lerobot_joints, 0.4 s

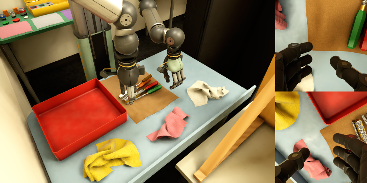R joints 94 24 -127 90 -55 3 2, 541 -166 186, 0 0 -100, -90 44 0, 38, tips 0 -28 145, 23 28 147, 0 28 147, -23 28 147. L joints 13 -2 -29 84 44 -94 -14, 516 93 95, 6 1 -100, -100 -1 -6, 29, tips 0 24 145, 23 -23 146, 0 -23 146, -23 -22 146. Torso joints 916. Base. Camera 974 -440 714, -58 41 -70, 60 80 -2
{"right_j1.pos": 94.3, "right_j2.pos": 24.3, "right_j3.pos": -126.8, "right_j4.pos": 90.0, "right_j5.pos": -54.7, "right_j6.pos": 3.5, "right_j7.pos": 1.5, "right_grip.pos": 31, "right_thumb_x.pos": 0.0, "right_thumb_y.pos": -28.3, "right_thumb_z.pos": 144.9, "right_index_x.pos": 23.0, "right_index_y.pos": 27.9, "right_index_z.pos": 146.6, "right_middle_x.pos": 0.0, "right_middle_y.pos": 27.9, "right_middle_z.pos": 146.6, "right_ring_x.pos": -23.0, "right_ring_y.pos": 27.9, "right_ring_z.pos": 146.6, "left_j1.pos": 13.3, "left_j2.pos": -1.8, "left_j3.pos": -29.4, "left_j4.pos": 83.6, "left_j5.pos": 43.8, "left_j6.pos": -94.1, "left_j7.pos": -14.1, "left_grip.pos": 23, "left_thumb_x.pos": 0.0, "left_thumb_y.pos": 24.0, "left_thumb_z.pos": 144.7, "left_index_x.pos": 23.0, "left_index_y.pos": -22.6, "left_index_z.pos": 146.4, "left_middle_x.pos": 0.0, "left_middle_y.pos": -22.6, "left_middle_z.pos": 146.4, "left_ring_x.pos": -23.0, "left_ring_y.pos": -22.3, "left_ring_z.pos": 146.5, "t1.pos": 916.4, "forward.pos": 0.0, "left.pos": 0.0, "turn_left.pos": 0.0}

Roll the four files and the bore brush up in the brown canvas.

{"right_j1.pos": 93.4, "right_j2.pos": 23.5, "right_j3.pos": -127.2, "right_j4.pos": 88.9, "right_j5.pos": -54.0, "right_j6.pos": 3.5, "right_j7.pos": 0.1, "right_grip.pos": 25, "right_thumb_x.pos": 0.0, "right_thumb_y.pos": -25.1, "right_thumb_z.pos": 144.6, "right_index_x.pos": 23.0, "right_index_y.pos": 25.1, "right_index_z.pos": 146.3, "right_middle_x.pos": 0.0, "right_middle_y.pos": 25.1, "right_middle_z.pos": 146.3, "right_ring_x.pos": -23.0, "right_ring_y.pos": 25.1, "right_ring_z.pos": 146.3, "left_j1.pos": 12.0, "left_j2.pos": -1.9, "left_j3.pos": -26.5, "left_j4.pos": 84.7, "left_j5.pos": 31.2, "left_j6.pos": -93.5, "left_j7.pos": -4.2, "left_grip.pos": 22, "left_thumb_x.pos": 0.0, "left_thumb_y.pos": 23.7, "left_thumb_z.pos": 144.6, "left_index_x.pos": 23.0, "left_index_y.pos": -23.3, "left_index_z.pos": 146.5, "left_middle_x.pos": 0.0, "left_middle_y.pos": -22.6, "left_middle_z.pos": 146.4, "left_ring_x.pos": -23.0, "left_ring_y.pos": -22.4, "left_ring_z.pos": 146.5, "t1.pos": 916.8, "forward.pos": 0.0, "left.pos": 0.0, "turn_left.pos": 0.0}
